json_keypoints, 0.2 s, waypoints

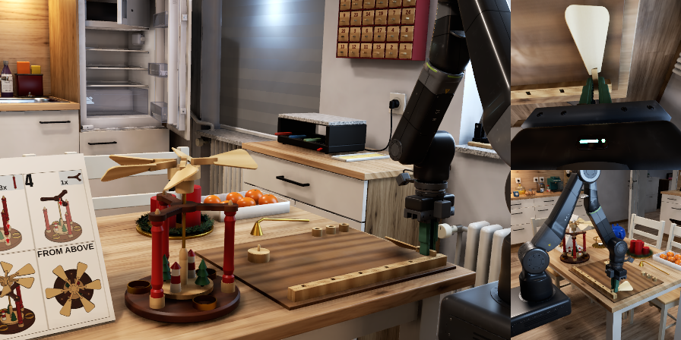R 411 -134 42, -5 0 -100, 0 -100 0, 9. Base. Camera -440 918 449, 81 -56 -18, -56 -83 3
{"arm": {"points": [417.0, -134.2, 161.9, 410.7, -119.6, 42.1, 410.7, -148.5, 42.0]}, "base": [0.0, 0.0, 0.000]}

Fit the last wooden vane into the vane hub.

{"arm": {"points": [417.8, -134.7, 193.6, 411.6, -121.2, 73.8, 411.8, -147.3, 73.7]}, "base": [0.0, 0.1, 0.000]}
